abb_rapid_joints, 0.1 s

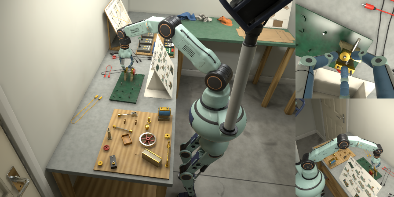R joints 28 48 65 3 62 70, 563 -296 984, 0 0 -100, -15 -99 0, 32, tips 0 -24 146, 21 11 146, -20 11 146. Torso joints 314. Base. Camera 262 1046 1853, 8 -76 -65, -99 -12 3
MoveAbsJ [27.7,48.2,65.0,2.7,62.5,69.6], vmax, fine, tool0;
g_MoveTo 31.8;
Set_thumb [0.0,-24.3,145.9];
Set_index [21.4,11.3,146.3];
Set_middle [-20.3,11.1,145.9];
Set_torso [313.8];
Set_base [0.0,0.0,0.0];

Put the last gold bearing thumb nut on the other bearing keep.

MoveAbsJ [27.8,47.6,64.4,2.6,63.7,69.7], vmax, fine, tool0;
g_MoveTo 33.1;
Set_thumb [0.0,-24.8,145.8];
Set_index [21.9,11.4,146.3];
Set_middle [-21.2,11.7,145.9];
Set_base [-0.1,-0.1,0.0];
